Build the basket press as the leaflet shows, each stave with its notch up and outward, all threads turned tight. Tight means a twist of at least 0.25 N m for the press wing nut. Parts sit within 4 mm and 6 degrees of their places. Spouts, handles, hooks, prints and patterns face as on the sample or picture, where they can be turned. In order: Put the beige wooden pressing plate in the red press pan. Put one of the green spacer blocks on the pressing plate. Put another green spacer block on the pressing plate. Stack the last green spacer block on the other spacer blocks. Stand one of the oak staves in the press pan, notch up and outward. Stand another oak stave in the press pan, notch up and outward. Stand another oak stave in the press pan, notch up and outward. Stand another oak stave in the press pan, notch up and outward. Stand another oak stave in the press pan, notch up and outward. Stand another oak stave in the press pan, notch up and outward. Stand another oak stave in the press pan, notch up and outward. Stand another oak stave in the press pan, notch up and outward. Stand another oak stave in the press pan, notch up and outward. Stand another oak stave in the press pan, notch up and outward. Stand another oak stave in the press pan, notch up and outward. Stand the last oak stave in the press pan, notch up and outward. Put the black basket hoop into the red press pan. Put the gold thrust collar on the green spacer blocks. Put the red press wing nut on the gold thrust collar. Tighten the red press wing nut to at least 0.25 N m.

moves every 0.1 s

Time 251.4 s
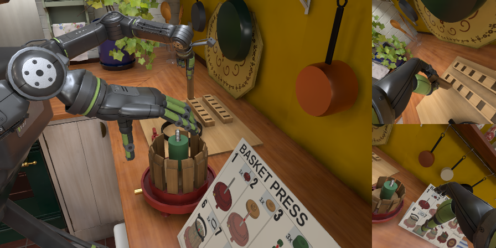C531 R486574357531594513587466535096t515488623i521606624m504606625r487607622l472604602e399567293 L501609525504600509488510401007t515464624i523441625m505442625r490458557l478459552e428560530

R499499501 L493496469502530498500t501481493r500499499l500499499
L493496469502530498500
L492497469502530498500e487497512
L492497470501530497500e486497512
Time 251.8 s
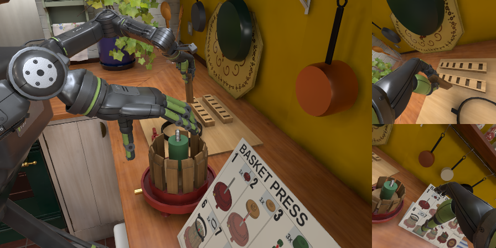C531 R486574357531594513587466535096t515488623i521606624m504606625r487607622l472604602e399567293 L499608512511599510447514417007t515464624i523441625m505442625r490457556l478458551e422559536

L492496471501530497500
L492496471501530497500
L493496470500530497500
L493497470500530496500
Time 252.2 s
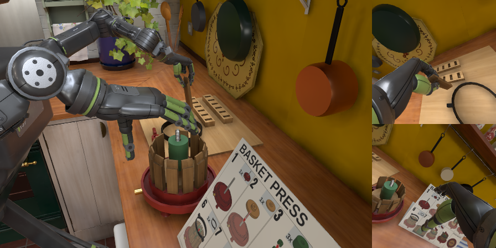C531 R486574357531594513587466535096t515488623i521606624m504606625r487607622l472604602e399567293 L497607499518598505416518448007t515464624i523441625m505442625r490457556l478458551e416560541

L493497471500530496500e487504511
L493496471499530496500e488503509
L493496471499530497500e489505509
L492497471498530497500e491506507
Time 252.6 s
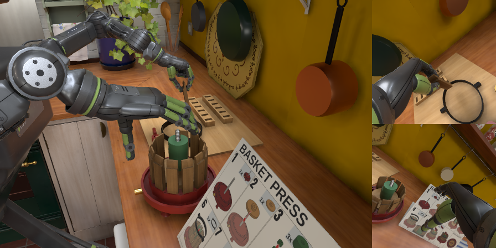C531 R486574357531594513587466535096t515488623i521606624m504606625r487607622l472604602e399567293 L495606485523597495403523490007t515464624i523441625m505442625r490457556l478458551e411562544

L493496471498530497500e493505506
L494496471498530497500e496505504
L494497472497530497500e499503501
L494498472497530498500
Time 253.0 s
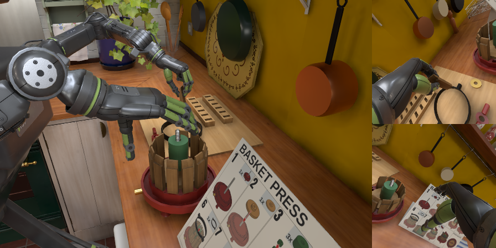C531 R486574357531594512587466535096t515488623i521606624m504606625r487607622l472604602e399567293 L494605473522596484407526527007t515464624i523441625m505442625r490457556l478458551e409564546

L494497471497530498500
L495497471497530498500
L496496471496530498500
L496496471496530499500
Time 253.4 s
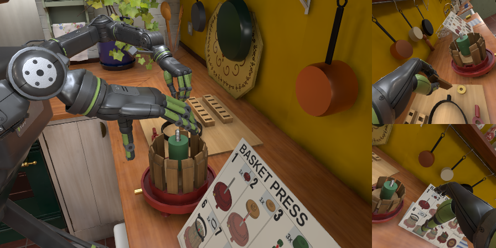C531 R486574357531594512587466535096t515488623i521606624m504606625r487607622l472604602e399566293 L492604458513594470432531567007t515464624i523441625m505442625r490457556l478458551e414566543

L494497470496530499500
L493497465496529499500
L491497458497527499500
L490500456498519499500e527507472
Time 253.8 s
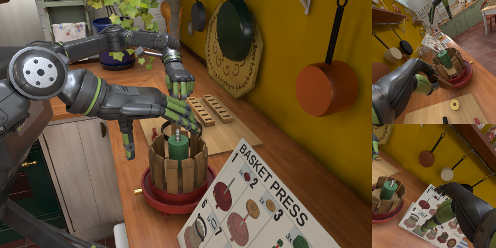C531 R486574358531594512587466535096t515488623i521606624m504606625r487607622l472604602e399566293 L490603444501593463461535585007t515464624i523441625m505442625r490457556l478458551e427574534

L489504460499508500500e519500478
L489506471499502500500e511498486
L491507482e507501491
L494505492
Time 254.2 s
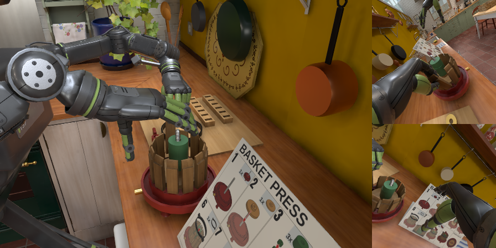C531 R486574357531594513587466535096t515488623i521606624m504606625r487607622l472604602e399567293 L486606430498592462468536588007t515464624i523441625m505442625r490457556l478458551e433574528

hold
L499500501
hold
hold
L499500500500501500500
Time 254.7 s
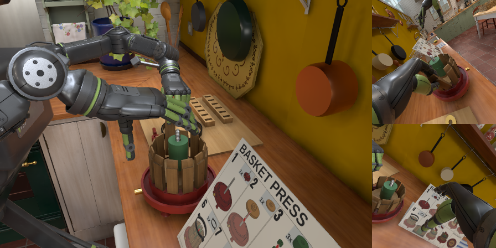C531 R486574357531594513587466535096t515488623i521606624m504606625r487607622l472604602e400567293 L486606430498592462468536588007t515464624i523441625m505442625r490457556l478458551e433574528

L500502499500502499500t500482493i499510496
L501503498499503499500
L500503497499503499500
L500503497499503499500
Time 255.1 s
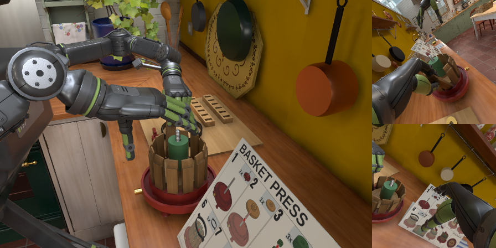C531 R486574357531594513587466535096t515488623i521606624m504606625r487607622l472604602e400567293 L487608428498592461472537589007t514464624i523442625m505442625r490457556l478458551e434576526

L500503499499502499500
L500503501
L499501502500500498500
L499499502501499496500
